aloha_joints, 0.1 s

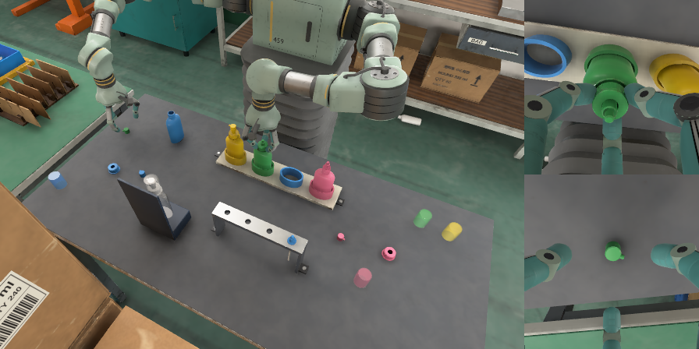R joints 102 72 -122 97 -112 81 -142, 433 -481 60, 0 0 -100, 79 -61 0, 77, tips 0 -47 147, 40 23 147, -40 23 147. L joints 98 20 -102 119 -117 94 17, 386 37 135, 0 1 -100, 61 -79 -1, 24, tips 0 20 146, 18 -12 147, -15 -8 146. Torso joints 411. Base. Camera 1011 325 861, -56 -26 -79, -43 90 1
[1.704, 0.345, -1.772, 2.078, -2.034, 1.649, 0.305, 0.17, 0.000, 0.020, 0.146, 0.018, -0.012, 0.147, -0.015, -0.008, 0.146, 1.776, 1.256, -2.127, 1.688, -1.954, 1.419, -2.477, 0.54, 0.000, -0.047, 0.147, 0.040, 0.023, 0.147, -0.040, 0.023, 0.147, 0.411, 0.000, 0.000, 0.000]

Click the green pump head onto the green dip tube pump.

[1.764, 0.331, -1.845, 2.078, -1.971, 1.553, -0.306, 0.06, 0.000, 0.004, 0.139, -0.002, 0.006, 0.134, 0.004, 0.001, 0.135, 1.776, 1.256, -2.127, 1.687, -1.954, 1.418, -2.477, 0.54, 0.000, -0.047, 0.147, 0.041, 0.023, 0.147, -0.041, 0.024, 0.147, 0.411, 0.000, 0.000, 0.000]
